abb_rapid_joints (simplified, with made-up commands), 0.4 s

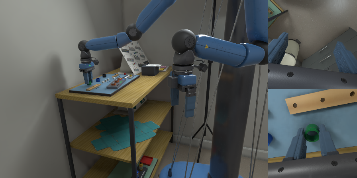R joints 22 38 46 0 -84 14, 604 -432 905, 0 0 -100, 59 81 0, 29. L joints 0 -23 129 0 -106 0, 288 215 939, 0 0 -100, 0 100 0, 94. Torso joints 795. Base. Camera 578 749 1200, -21 -93 -30, -97 24 -5
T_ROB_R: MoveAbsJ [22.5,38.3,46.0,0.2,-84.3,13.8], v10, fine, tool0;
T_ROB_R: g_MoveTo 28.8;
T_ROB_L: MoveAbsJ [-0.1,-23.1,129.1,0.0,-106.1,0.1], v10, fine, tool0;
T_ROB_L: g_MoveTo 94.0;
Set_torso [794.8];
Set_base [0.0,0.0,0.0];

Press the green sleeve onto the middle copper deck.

T_ROB_R: MoveAbsJ [23.9,22.4,76.3,0.2,-98.9,12.4], v400, fine, tool0;
T_ROB_R: g_MoveTo 0.3;
